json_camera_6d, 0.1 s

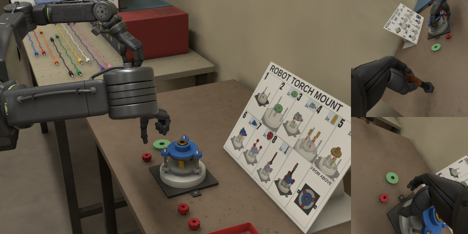R -60 52 1242, 3 89 46, 68 -35 64, 54, tips 13 6 105, 20 72 105, 6 73 105, -8 33 54, -18 33 50. L -149 -175 1493, 2 89 46, -90 -18 39, 15, tips 13 -24 105, 18 -53 106, 3 -50 105, -10 -45 102, -23 -46 92. Base. Camera 715, -2 -89 -46
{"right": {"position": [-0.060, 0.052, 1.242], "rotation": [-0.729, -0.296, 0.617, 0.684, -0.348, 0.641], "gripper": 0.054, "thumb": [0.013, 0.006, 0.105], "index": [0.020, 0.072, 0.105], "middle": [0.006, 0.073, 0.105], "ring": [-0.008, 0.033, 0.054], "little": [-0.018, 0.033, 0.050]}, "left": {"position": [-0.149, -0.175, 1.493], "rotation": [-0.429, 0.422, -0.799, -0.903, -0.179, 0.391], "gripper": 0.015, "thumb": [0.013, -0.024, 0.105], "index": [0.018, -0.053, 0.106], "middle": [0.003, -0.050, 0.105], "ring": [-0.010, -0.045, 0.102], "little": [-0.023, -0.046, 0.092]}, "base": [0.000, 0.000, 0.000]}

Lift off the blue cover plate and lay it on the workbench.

{"right": {"position": [-0.022, 0.031, 1.196], "rotation": [-0.761, -0.279, 0.586, 0.648, -0.361, 0.671], "gripper": 0.054, "thumb": [0.013, 0.006, 0.105], "index": [0.020, 0.072, 0.105], "middle": [0.005, 0.073, 0.105], "ring": [-0.008, 0.033, 0.055], "little": [-0.018, 0.033, 0.050]}, "left": {"position": [-0.149, -0.175, 1.492], "rotation": [-0.429, 0.423, -0.798, -0.903, -0.180, 0.391], "gripper": 0.000, "thumb": [0.014, -0.038, 0.101], "index": [0.017, -0.039, 0.101], "middle": [0.004, -0.049, 0.105], "ring": [-0.010, -0.045, 0.102], "little": [-0.023, -0.046, 0.092]}, "base": [0.000, 0.000, 0.000]}
